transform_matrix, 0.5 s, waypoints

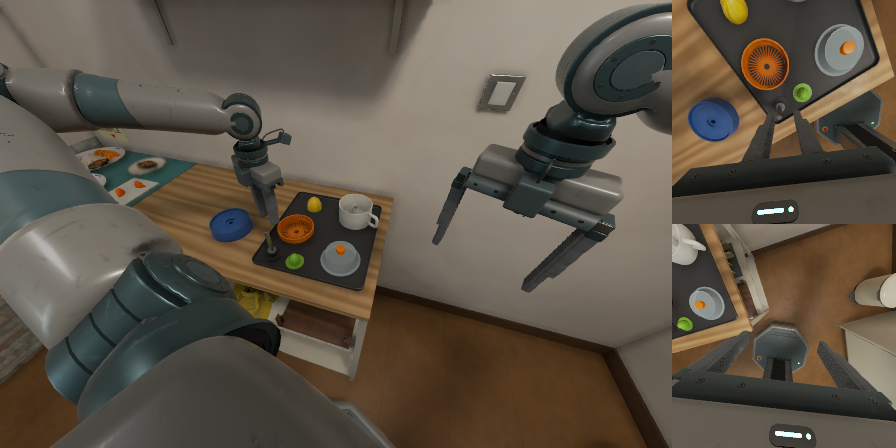R 441 29 291, 0 0 -100, 0 -100 0, 128. L 339 497 172, 0 0 -100, 0 -100 0, 36. Base. Camera 116 57 581, 54 48 -69, 66 -75 0
right matrix: 1.000 0.000 -0.003 0.441 0.000 -1.000 -0.001 0.029 -0.003 0.001 -1.000 0.291; gripper: 0.128
left matrix: 1.000 0.000 -0.003 0.339 0.000 -1.000 0.002 0.497 -0.003 -0.002 -1.000 0.172; gripper: 0.036
base: 0.000 0.000 0.000

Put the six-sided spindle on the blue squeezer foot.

right matrix: 1.000 0.000 -0.003 0.440 0.000 -1.000 -0.002 0.030 -0.003 0.002 -1.000 0.291
left matrix: 1.000 0.001 -0.003 0.324 0.001 -1.000 0.004 0.509 -0.003 -0.004 -1.000 0.143
base: 0.000 0.000 0.001
